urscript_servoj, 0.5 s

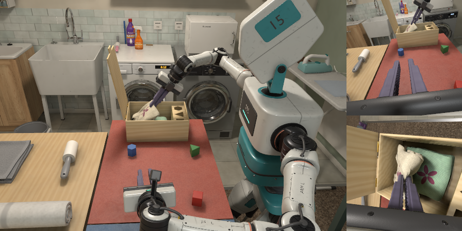R joints 112 67 -98 119 -103 74 -39, 523 -283 151, 56 4 -83, -82 -5 -56, 5. L joints 85 71 -82 78 -21 74 -82, 512 268 204, 17 -94 -31, -98 -17 0, 20. Torso joints 316. Base. Camera 446 893 773, -2 -87 -50, -100 0 3
servoj([1.9470, 1.1631, -1.7179, 2.0823, -1.8033, 1.2834, -0.6727]) # right
rq_move(244) # right
servoj([1.4798, 1.2407, -1.4383, 1.3692, -0.3741, 1.2979, -1.4383]) # left
rq_move(216) # left
set_torso([0.316])
set_base([0.000, 0.000, 0.0000])

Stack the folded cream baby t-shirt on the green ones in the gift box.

servoj([1.9278, 1.1912, -1.7241, 2.1187, -1.7858, 1.3006, -0.6694]) # right
rq_move(247) # right
